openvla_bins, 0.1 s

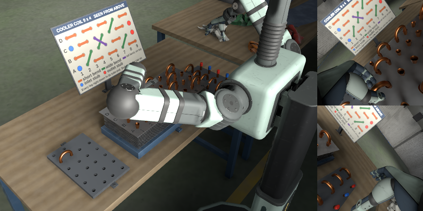R 276 -337 1569, 0 78 63, -76 -41 51, 81, tips 13 -10 103, 18 89 104, 3 90 105, -11 90 102. L -113 5 1278, 16 71 69, 73 38 -57, 18, tips 13 -4 104, 16 -35 97, 4 -34 94, -8 -27 57. Base. Camera 1838, 0 -78 -63

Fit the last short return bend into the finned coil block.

128 128 128 128 128 128 255 128 128 128 128 128 128 128 128 128 128 128 128 128 124 124 128 128 128 60 128 128 128 128 128 128 128 128 128 128 128 128 128 128 128
